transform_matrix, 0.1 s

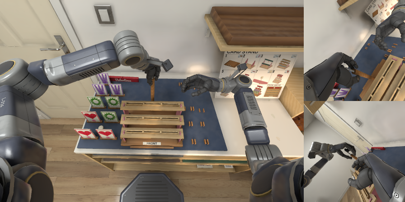R 453 -155 274, -63 78 0, 78 63 -1, 36, tips 15 21 125, 21 73 126, 4 72 126, -13 73 121, -27 74 109. L 505 -3 280, -1 0 -100, -90 43 1, 22, tips 15 -28 125, 24 -65 126, 6 -65 126, -10 -40 66, -21 -39 59. Base. Head 0 54. Camera 107 0 683, 58 0 -82, 0 -100 0
right matrix: 0.006 0.777 -0.629 0.453 0.004 0.629 0.778 -0.155 1.000 -0.008 0.001 0.274; gripper: 0.036; thumb: 0.015 0.021 0.125; index: 0.021 0.073 0.126; middle: 0.004 0.072 0.126; ring: -0.013 0.073 0.121; little: -0.027 0.074 0.109
left matrix: -0.434 -0.901 -0.009 0.505 -0.901 0.435 -0.001 -0.003 0.005 0.007 -1.000 0.280; gripper: 0.022; thumb: 0.015 -0.028 0.125; index: 0.024 -0.065 0.126; middle: 0.006 -0.065 0.126; ring: -0.010 -0.040 0.066; little: -0.021 -0.039 0.059
base: 0.000 0.000 0.000
head: 0.000 0.950

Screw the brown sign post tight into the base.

right matrix: 0.006 0.777 -0.629 0.453 0.004 0.629 0.777 -0.155 1.000 -0.008 0.001 0.274; ring: -0.013 0.072 0.121; little: -0.027 0.075 0.109
left matrix: 0.025 -1.000 -0.008 0.506 -1.000 -0.025 0.001 -0.004 -0.001 0.008 -1.000 0.280; gripper: 0.012; thumb: 0.015 -0.033 0.125; index: 0.024 -0.058 0.126; middle: 0.006 -0.060 0.126; little: -0.021 -0.039 0.060
